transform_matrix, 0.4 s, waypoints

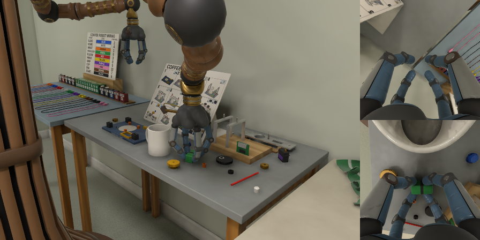R 390 -360 26, 0 0 -100, 89 -46 0, 34, tips 0 -26 178, 25 -3 176, -3 28 176, -29 4 178. L 637 306 267, 0 0 -100, -100 6 0, 42, tips 0 31 179, 31 0 179, 0 -31 179, -31 0 179. Base. Camera -281 -1000 452, 66 68 -31, 72 -69 1
right matrix: 0.463 0.886 -0.004 0.390 0.886 -0.463 -0.004 -0.360 -0.006 -0.002 -1.000 0.026; gripper: 0.034; thumb: 0.000 -0.026 0.178; index: 0.025 -0.003 0.176; middle: -0.003 0.028 0.176; ring: -0.029 0.004 0.178
left matrix: -0.055 -0.998 -0.001 0.637 -0.998 0.055 -0.001 0.306 0.001 0.001 -1.000 0.267; gripper: 0.042; thumb: 0.000 0.031 0.179; index: 0.031 0.000 0.179; middle: 0.000 -0.031 0.179; ring: -0.031 0.000 0.179
base: 0.000 0.000 0.000

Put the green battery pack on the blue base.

right matrix: 0.455 0.891 -0.004 0.389 0.891 -0.455 -0.003 -0.358 -0.005 -0.002 -1.000 0.088; gripper: 0.019; thumb: -0.001 -0.016 0.173; index: 0.015 0.008 0.171; middle: 0.005 0.017 0.171; ring: -0.012 -0.009 0.170
left index: 0.031 0.000 0.178; middle: 0.000 -0.031 0.178; ring: -0.031 0.000 0.178
